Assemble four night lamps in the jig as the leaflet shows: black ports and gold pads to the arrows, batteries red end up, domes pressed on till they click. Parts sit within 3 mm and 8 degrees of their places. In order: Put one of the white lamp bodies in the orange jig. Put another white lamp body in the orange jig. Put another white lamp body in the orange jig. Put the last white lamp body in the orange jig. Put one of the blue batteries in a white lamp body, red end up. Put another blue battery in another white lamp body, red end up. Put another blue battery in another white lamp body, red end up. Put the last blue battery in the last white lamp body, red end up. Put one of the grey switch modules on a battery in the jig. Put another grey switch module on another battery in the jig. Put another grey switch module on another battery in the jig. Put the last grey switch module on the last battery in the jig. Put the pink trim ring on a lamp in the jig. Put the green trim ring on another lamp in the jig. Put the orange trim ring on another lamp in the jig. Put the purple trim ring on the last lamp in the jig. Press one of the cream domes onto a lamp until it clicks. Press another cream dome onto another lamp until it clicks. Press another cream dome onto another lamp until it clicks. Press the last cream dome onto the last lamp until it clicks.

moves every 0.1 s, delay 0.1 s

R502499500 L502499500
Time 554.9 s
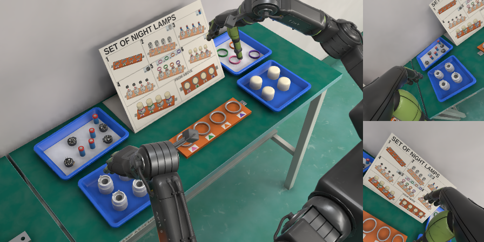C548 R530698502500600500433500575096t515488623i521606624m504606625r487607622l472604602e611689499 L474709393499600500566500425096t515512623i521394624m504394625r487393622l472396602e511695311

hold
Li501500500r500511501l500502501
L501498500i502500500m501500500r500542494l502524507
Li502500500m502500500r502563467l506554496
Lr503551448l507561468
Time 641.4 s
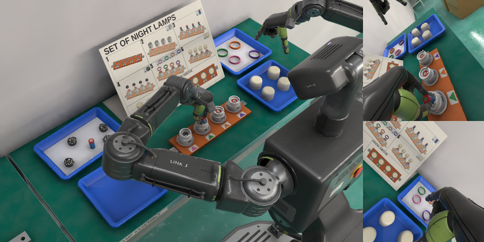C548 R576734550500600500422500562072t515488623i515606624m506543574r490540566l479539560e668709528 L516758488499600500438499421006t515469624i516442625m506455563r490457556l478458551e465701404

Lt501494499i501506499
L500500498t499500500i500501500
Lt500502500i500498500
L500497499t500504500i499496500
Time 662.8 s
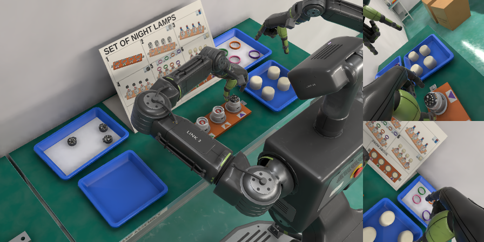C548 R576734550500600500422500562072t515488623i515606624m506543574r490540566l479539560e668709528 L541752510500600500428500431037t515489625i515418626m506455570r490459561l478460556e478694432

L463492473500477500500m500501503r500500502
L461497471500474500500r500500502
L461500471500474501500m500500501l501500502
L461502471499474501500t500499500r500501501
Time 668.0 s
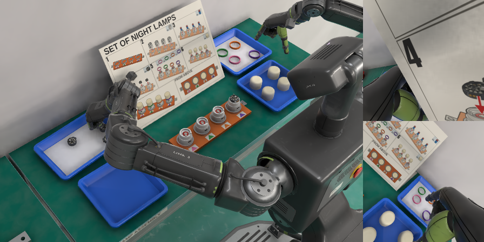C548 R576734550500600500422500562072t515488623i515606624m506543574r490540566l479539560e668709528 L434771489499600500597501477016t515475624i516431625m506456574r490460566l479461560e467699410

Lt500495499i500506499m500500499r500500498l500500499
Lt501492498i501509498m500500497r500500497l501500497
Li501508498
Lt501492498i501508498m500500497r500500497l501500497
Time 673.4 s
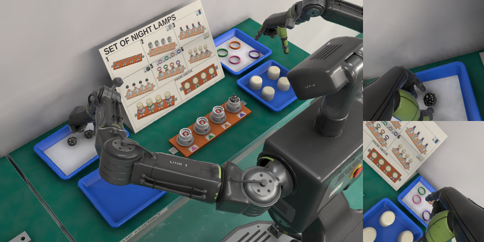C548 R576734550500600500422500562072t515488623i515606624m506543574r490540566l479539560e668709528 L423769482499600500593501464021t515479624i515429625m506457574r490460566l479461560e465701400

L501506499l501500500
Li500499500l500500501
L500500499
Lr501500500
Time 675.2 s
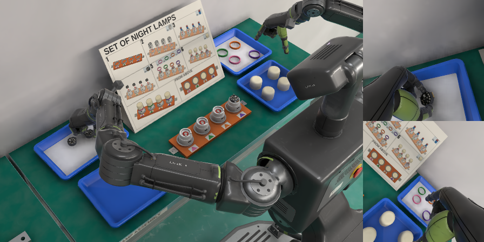C548 R576734550500600500422500562072t515488623i515606624m506543574r490540566l479539560e668709528 L423770482499600500593501464013t515474624i515434625m507457568r490460560l479461554e464701400

L509472500500506500500
L519468500500513500500m500500497r500499498l500499498e502485485
L531471500500520500500e502486480
L541479500500524500500e501491478
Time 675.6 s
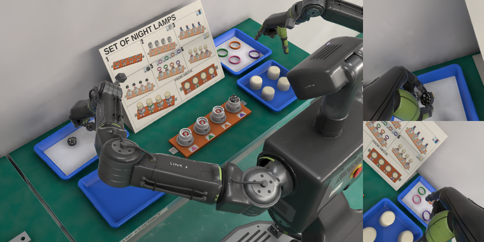C548 R576734550500600500422500562072t515488623i515606624m506543574r490540566l479539560e668709528 L428759482499600500588501452013t515474624i515434625m507457565r490459558l479460552e465696394

L546487500500526500500m500499499r500499499l500499499e500497479
L547492500500526499500e500500482
L549496500500527499500e501499485
L549496501500527499500m500499499r499499499
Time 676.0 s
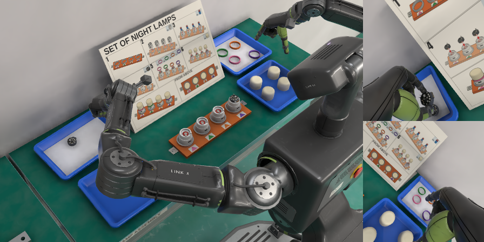C548 R576734550500600500422500562072t515488623i515606624m506543574r490540566l479539560e668709528 L448754482499600500563501422014t515474624i515434625m507456564r490458557l478459551e465695386

L549496501500526499500
L549496503501526499500
L549497504500526499500
L548497505500526499500
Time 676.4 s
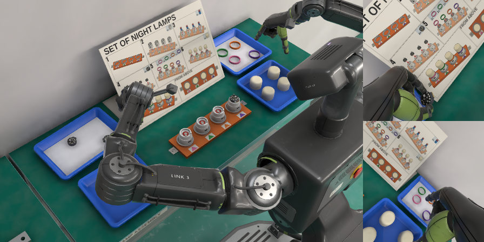C548 R576734550500600500422500562072t515488623i515606624m506543574r490540566l479539560e668709528 L469753483499600501528501404014t515474624i515434625m507455563r490458556l478459551e465695385

L548496507500527499500e500497512
L547496508500526499500e501496517
L548496510500526499500e501498522
L548497511500527499500e501501527
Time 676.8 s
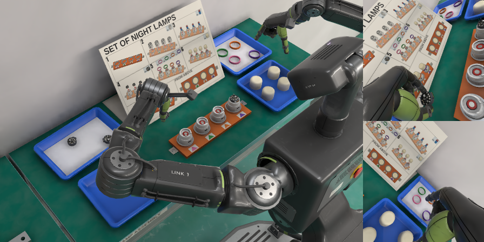C548 R576734550500600500422500562072t515488623i515606624m506543574r490540566l479539560e668710528 L490751486500600500489500401014t515474624i515434625m507455563r490458556l478459551e465694391

L546496514500527499500
L545496515500526499500
L545497516500526500500
L545498516501526500500e508506540
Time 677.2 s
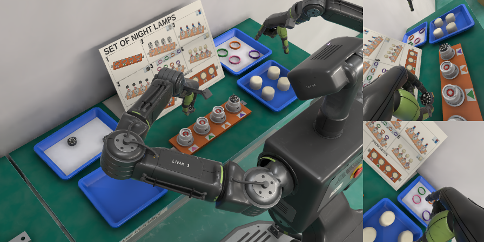C548 R576734550500600500422500562072t515488623i515606624m506543574r490540566l479539560e668709528 L510750493500600500451500413014t515474624i515434625m507455563r490458556l478459551e467696407

L542502515500522499500e510506539
L537505513500518499500e510508535
L525508509501511499500e507507523
L513509504e504505512
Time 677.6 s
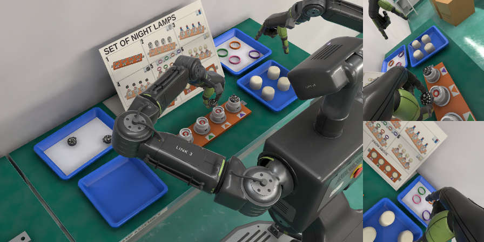C548 R576734550500600500422500562072t515488623i515606624m506543574r490540566l479539560e668709528 L528752499500600499427500432014t515474624i515434625m507455563r490458556l478459551e471698421

L505507500500500500500e502504506
Le501502503
hold
hold
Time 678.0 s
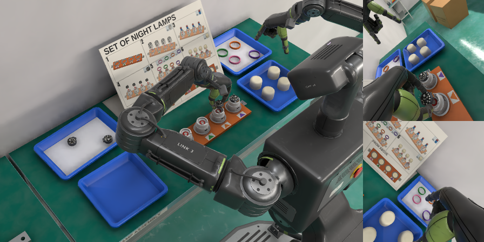C548 R576734550500600500422500562072t515488623i515606624m506543574r490540566l479539560e668709528 L530754500500600499426500433014t515474624i515434625m507455563r490458556l478459551e471699422

L499501498501498500500
L499503498501497500500
L499504498500498500500
L500506499
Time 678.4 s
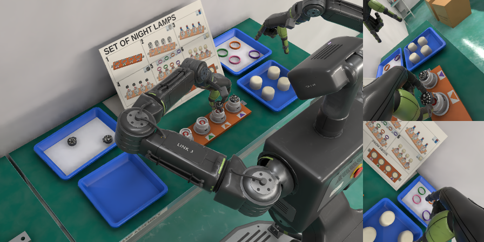C548 R576734550500600500422500562072t515488623i515606624m506543574r490540566l479539560e668709528 L529756500500600500428500431014t515474624i515434625m507455563r490458556l478459551e471699421

L500507499
L500506499
L500504499
L500502498
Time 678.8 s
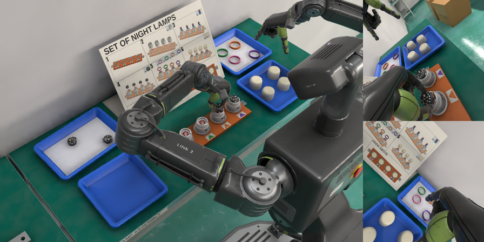C548 R576734550500600500422500562072t515488623i515606624m506543574r490540566l479539560e668709528 L530759500500600500428500431014t515474624i515434625m507455563r490458556l478459551e471701422

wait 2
L500499499
hold
Lt500494499i501505499r500499500
L500500499t500498500i500502500r500499500
Lt500501500i500499500r500501500
